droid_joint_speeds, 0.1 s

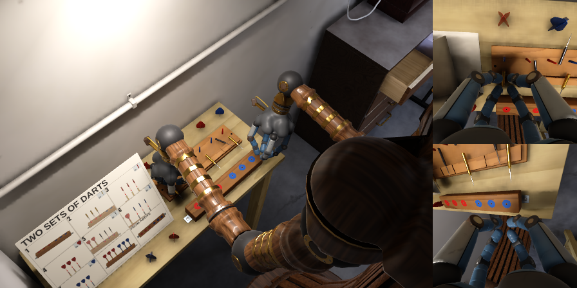R joints -1 -3 3 100 23 -103 144, 487 -151 109, -10 38 -92, -79 -59 -15, 22, tips 0 -21 179, 20 0 179, 0 20 179, -20 0 179. L joints -2 12 -10 81 2 -90 150, 635 147 74, 4 0 -100, 74 -67 3, 22, tips 0 21 179, 20 0 178, 0 -21 179, -20 0 178. Torso joints 711. Base. Camera 46 575 1431, 37 -40 -84, -70 -71 3

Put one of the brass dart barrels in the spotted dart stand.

[0.00, 0.00, 0.00, 0.00, 0.00, 0.00, 0.00, 0.89, 0.000, 0.000, 0.000, 0.000, 0.000, 0.000, 0.000, 0.000, 0.000, 0.000, 0.000, 0.000, 0.04, -0.12, -0.03, 0.00, -0.09, 0.27, -0.27, 0.89, 0.000, 0.000, 0.000, 0.000, 0.000, 0.000, 0.000, 0.000, 0.000, 0.000, 0.000, 0.000, 0.000, 0.000, 0.000, 0.00]
